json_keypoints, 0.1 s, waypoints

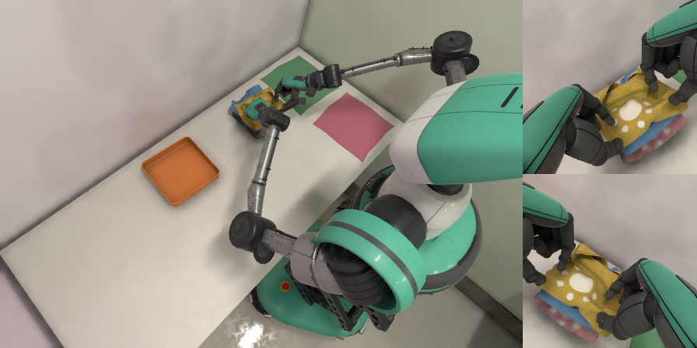R 543 -197 124, 11 24 -97, 98 13 14, 10, tips 15 29 124, 16 65 126, 6 43 74, -10 40 66, -22 39 59. L 542 -97 120, 8 -26 -96, -97 20 -13, 10, tips 15 -29 124, 15 -65 126, 7 -43 74, -10 -40 66, -22 -39 59. Base. Camera 129 458 992, 26 -39 -88, -71 -69 10
{"right": {"points": [530.5, -225.5, 240.1, 528.3, -198.8, 122.2, 558.0, -194.8, 126.4], "thumb": [15.0, 28.9, 124.3], "index": [15.5, 64.7, 125.6], "middle": [6.2, 43.5, 74.3], "ring": [-10.0, 40.1, 65.8], "little": [-21.6, 38.7, 59.3]}, "left": {"points": [532.9, -65.5, 235.8, 527.7, -93.9, 118.4, 557.0, -99.8, 122.4], "thumb": [15.1, -28.9, 124.3], "index": [15.4, -65.0, 125.6], "middle": [6.7, -43.1, 73.8], "ring": [-10.1, -39.9, 65.9], "little": [-21.6, -39.4, 59.5]}, "base": [0.0, 0.0, 0.000]}

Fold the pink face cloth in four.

{"right": {"points": [532.2, -224.9, 239.1, 530.4, -198.4, 121.4, 556.5, -194.9, 124.8], "thumb": [15.0, 32.9, 124.3], "index": [15.5, 59.7, 125.6], "middle": [6.1, 43.5, 74.5], "ring": [-10.2, 39.9, 66.0], "little": [-21.3, 38.7, 59.2]}, "left": {"points": [535.2, -65.6, 236.5, 531.7, -94.4, 119.3, 557.4, -99.5, 122.8], "thumb": [15.1, -32.9, 124.3], "index": [15.4, -60.0, 125.6], "middle": [6.6, -43.2, 74.0], "ring": [-10.2, -39.9, 65.9], "little": [-21.1, -39.5, 58.8]}, "base": [0.3, 0.0, 0.000]}
